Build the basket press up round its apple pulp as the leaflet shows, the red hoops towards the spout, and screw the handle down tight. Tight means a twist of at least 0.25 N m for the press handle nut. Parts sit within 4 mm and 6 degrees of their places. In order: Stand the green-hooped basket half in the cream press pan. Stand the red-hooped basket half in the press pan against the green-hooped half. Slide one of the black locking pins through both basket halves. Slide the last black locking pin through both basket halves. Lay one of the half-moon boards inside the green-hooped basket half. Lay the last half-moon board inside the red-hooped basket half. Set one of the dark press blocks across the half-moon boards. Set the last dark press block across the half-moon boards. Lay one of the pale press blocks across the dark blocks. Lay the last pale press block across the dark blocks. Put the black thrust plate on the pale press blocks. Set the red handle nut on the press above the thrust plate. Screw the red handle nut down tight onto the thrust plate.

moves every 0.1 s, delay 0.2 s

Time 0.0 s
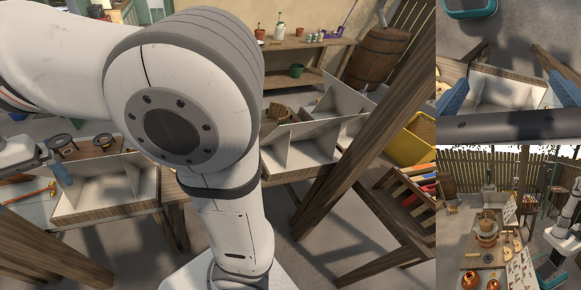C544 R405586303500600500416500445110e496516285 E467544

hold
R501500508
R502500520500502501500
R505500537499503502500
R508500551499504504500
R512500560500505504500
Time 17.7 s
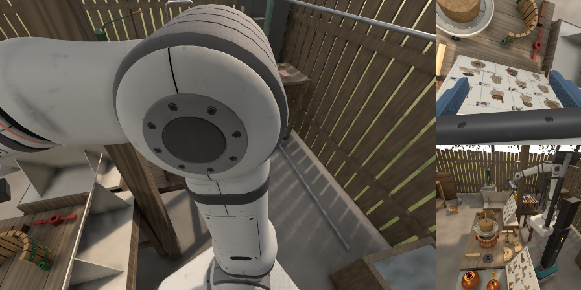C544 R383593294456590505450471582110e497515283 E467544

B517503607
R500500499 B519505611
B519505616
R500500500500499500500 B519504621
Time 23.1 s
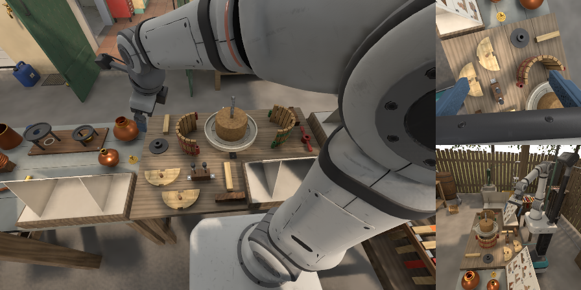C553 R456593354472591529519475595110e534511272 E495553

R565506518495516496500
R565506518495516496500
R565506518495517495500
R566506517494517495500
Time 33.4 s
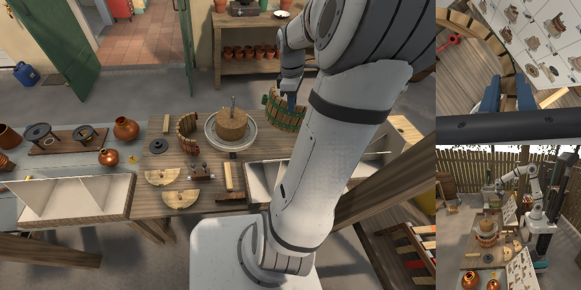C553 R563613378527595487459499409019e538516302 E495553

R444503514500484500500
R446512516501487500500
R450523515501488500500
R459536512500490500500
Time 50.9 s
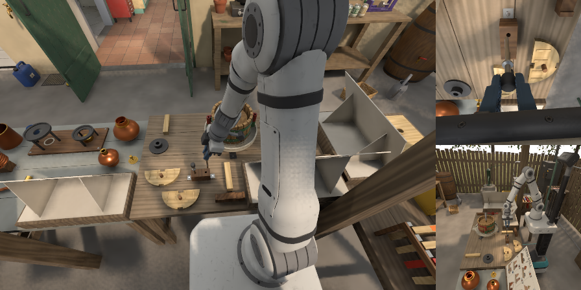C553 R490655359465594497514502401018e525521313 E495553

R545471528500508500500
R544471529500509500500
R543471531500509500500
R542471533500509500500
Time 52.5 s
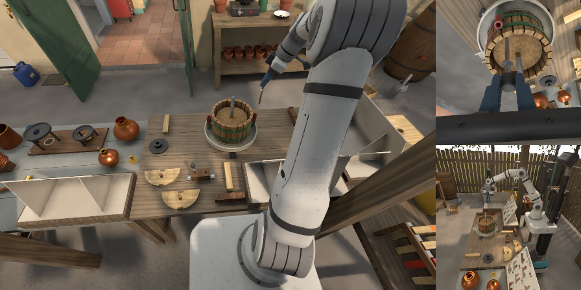C553 R546618420465593513464499407018e548531329 E495553

R495529500500503500500
R493523499
R494516499
hold
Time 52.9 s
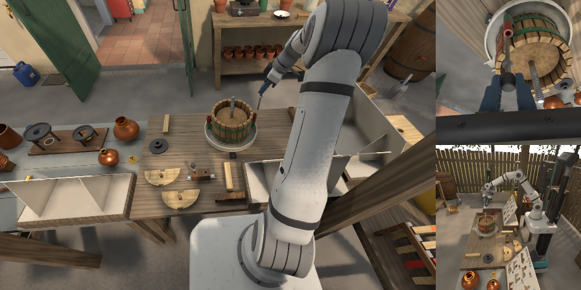C553 R546631423466593515457499410018e548534333 E495553

hold
R500499499
hold
hold
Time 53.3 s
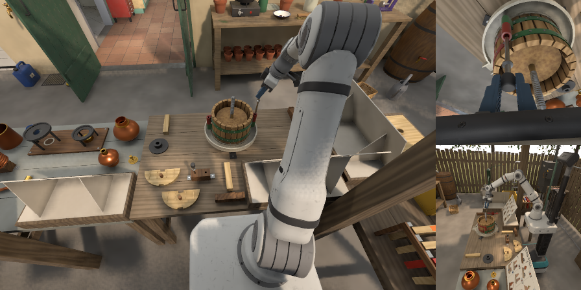C553 R544634423466593515457499410018e548534333 E495553

hold
R500506500
R500512500
R500516501
R500516501
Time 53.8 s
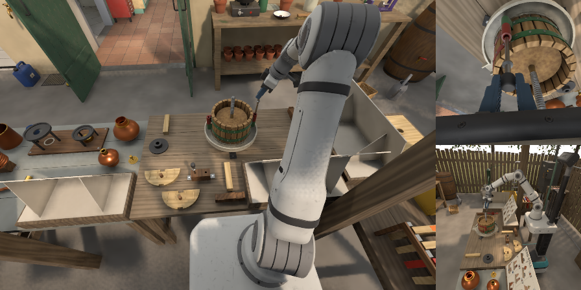C553 R544637422466593515457499410018e548535334 E495553

R500517500
R500517500
R500516499
R500516499
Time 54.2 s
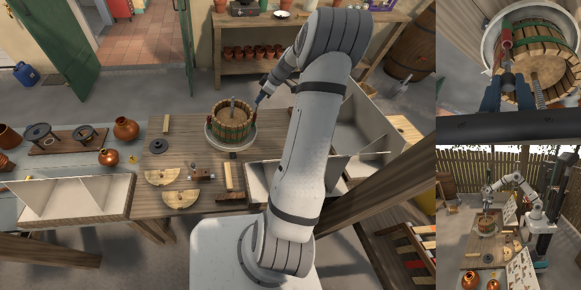C553 R544644423466593515457499410018e549538337 E495553

R500516500501500500500
R500516500
R501514500
R500512500
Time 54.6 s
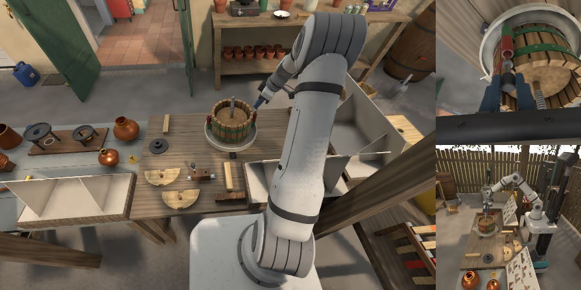C553 R544651423466593516458500409018e550540340 E495553

R500509500
R500507500
R500504499
hold
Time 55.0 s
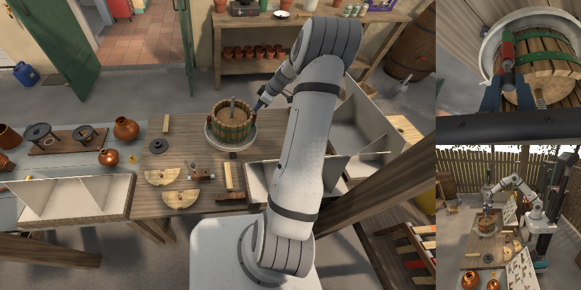C553 R544655423466593516458500409018e550542342 E495553

hold
R500501500499500500511
hold
hold
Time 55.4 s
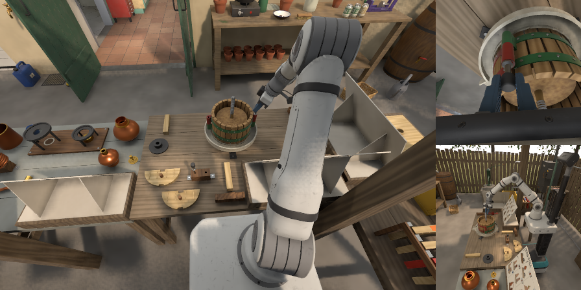C553 R544655423466593516457500409018e550542342 E495553

hold
hold
hold
R502494499
R506483497
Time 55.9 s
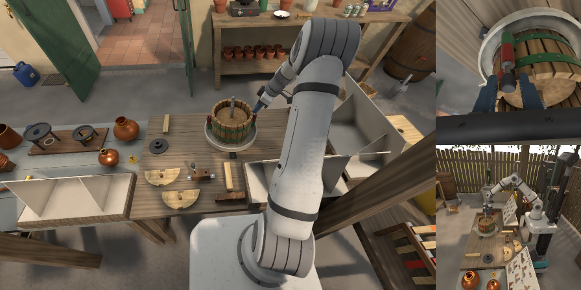C553 R544656423466593515457499409029e550542342 E495553

R508475494
R508474491501499500500
R501482484502497500500
R490493474503495500500
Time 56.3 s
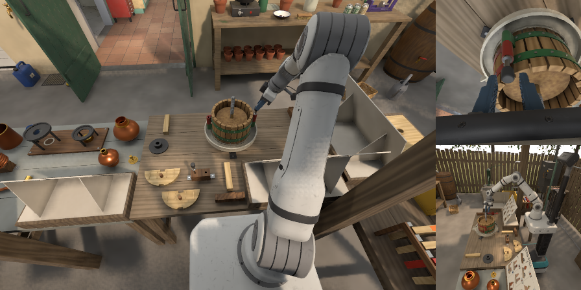C553 R547648421466593516458500409029e550540339 E495553

R478503463505493500500
R468509453505491499500
R462512448505490499500
R458512448504489499500
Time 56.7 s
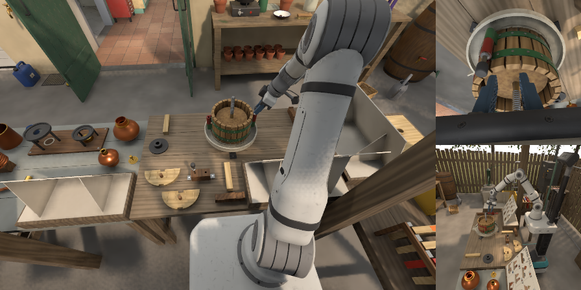C553 R539647406465592518467506406029e547530328 E495553

R456512451503488499500
R453513453501488499500
R450513455499488499500
R448513458498488499500
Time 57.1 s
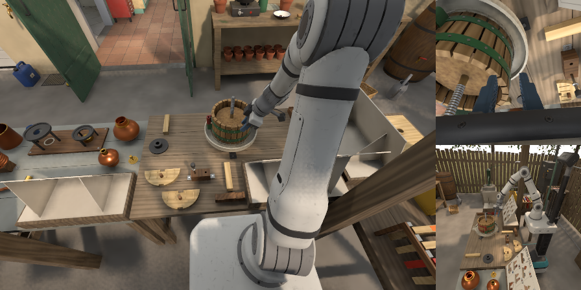C553 R521652385463592517483511402029e539524319 E495553

R447512461497487499500
R445513463496487500500
R444512466495487500500
R445512469494488500500
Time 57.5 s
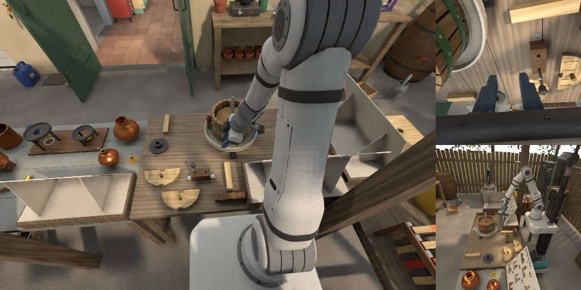C553 R502657370463593508499509400029e531523317 E495553

R453510475495489500500
R465506483496492500500
R479503491497496501500
R491501497498498501500
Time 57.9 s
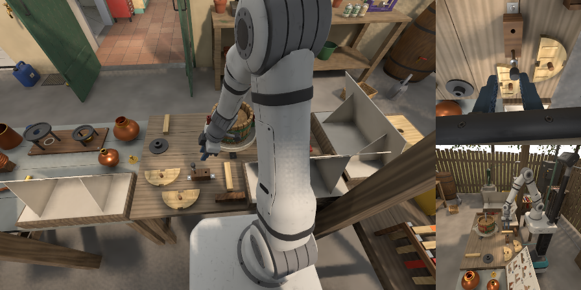C553 R480662357464593495516501401029e518525318 E495553

hold
hold
hold
R494510498500500499506
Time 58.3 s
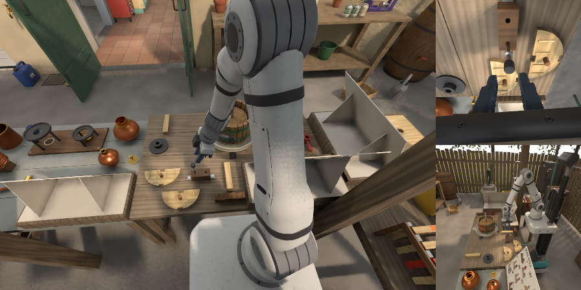C553 R478662356463593493518500402029e516526319 E495553

R489521497501500498500
R487527498
R489526498
R492521498
R494515499
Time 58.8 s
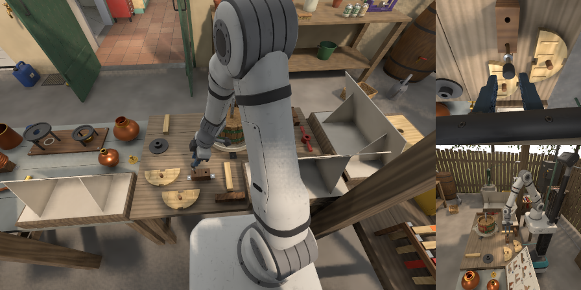C553 R475669355465594494518500402029e512530324 E495553

R497508500
hold
hold
hold
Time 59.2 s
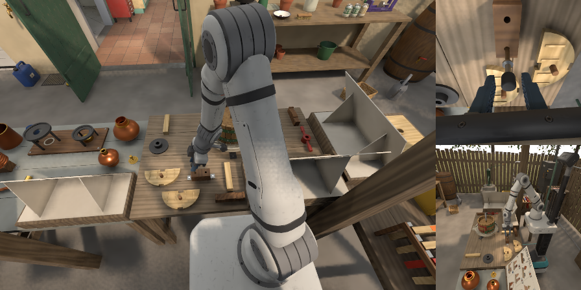C553 R472676355465594494518500402035e507534329 E495553

hold
hold
R500500500500500500465
hold
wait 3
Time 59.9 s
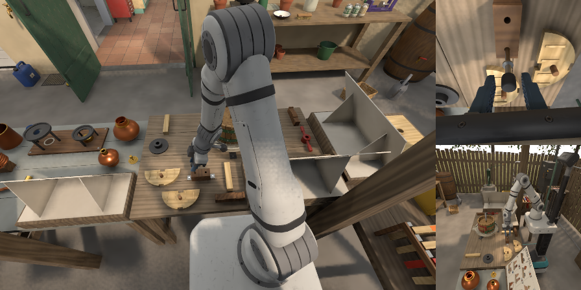C553 R472676355465593494518500402033e507534329 E495553

hold
R500493500
R499482500
R499472499
